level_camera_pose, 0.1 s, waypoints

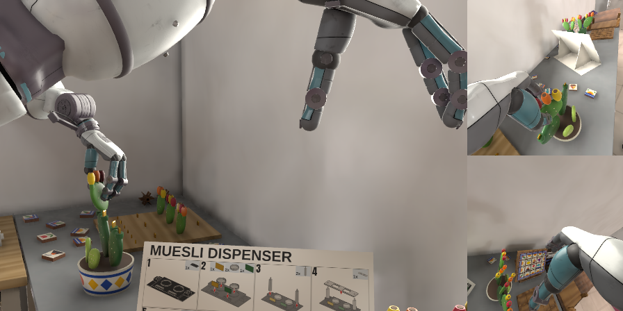R 153 69 550, 10 99 -3, 95 -10 -28, 119, tips 21 -14 152, 30 130 154, 6 130 155. L -342 385 1324, -8 97 -23, -96 -1 26, 9, tips 21 -42 153, 34 -71 155, 9 -72 155. Camera 629, 0 21 98, 100 -1 0
R538517387510599497595490472119t500500500i500500500m500500500 L415596581492597477404499526009t500500500i500500500m500500500

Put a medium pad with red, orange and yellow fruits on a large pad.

R538517388 L415598581492597477404499527000t501489497i499508498m499505498
